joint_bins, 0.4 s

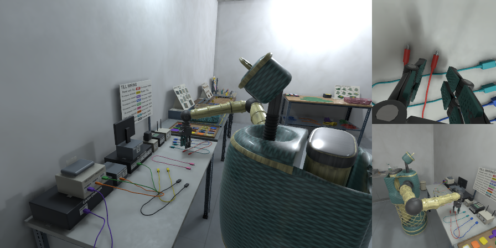R joints 117 60 56 103 -79 -78 -40, 725 -394 855, 0 0 -100, 98 -20 0, 40. Torso joints 520. Base. Camera -106 699 1474, 58 -76 -31, -79 -61 2

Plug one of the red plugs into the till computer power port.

123 128 128 129 124 132 123 64 128 128 128 128
